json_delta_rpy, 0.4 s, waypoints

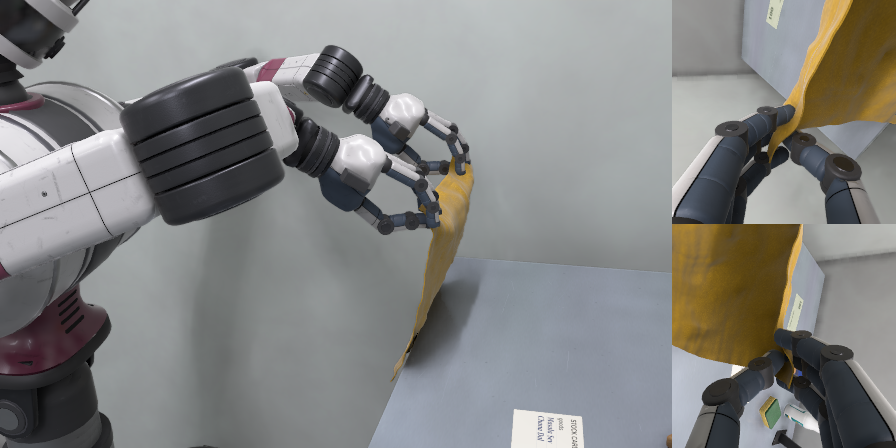R 521 149 225, 78 26 -57, 54 18 82, 0, tips 0 -9 146, 23 -1 146, 0 8 149, -23 -2 145. L 555 375 223, 78 9 -62, -61 -7 -79, 0, tips 0 6 146, 23 2 146, 0 -11 148, -23 -1 146. Camera 582 -704 540, -19 91 -36, 98 18 -6

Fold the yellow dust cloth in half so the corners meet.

{"right": {"position": {"x": 72.5, "y": -7.1, "z": -20.0}, "rotation": {"roll": -0.2, "pitch": 1.0, "yaw": 1.6}, "thumb": {"thumb_x": 0.0, "thumb_y": 8.0, "thumb_z": -3.5}, "index": {"index_x": 0.0, "index_y": -0.6, "index_z": -0.5}, "middle": {"middle_x": 0.0, "middle_y": -9.2, "middle_z": -3.8}, "ring": {"ring_x": 0.0, "ring_y": 0.1, "ring_z": 0.1}}, "left": {"position": {"x": 72.5, "y": -7.1, "z": -20.0}, "rotation": {"roll": 0.2, "pitch": -2.8, "yaw": -1.3}, "thumb": {"thumb_x": 0.0, "thumb_y": -8.3, "thumb_z": -3.8}, "index": {"index_x": 0.0, "index_y": 0.6, "index_z": -0.3}, "middle": {"middle_x": 0.0, "middle_y": 7.9, "middle_z": -2.8}, "ring": {"ring_x": 0.0, "ring_y": -0.1, "ring_z": 0.7}}}
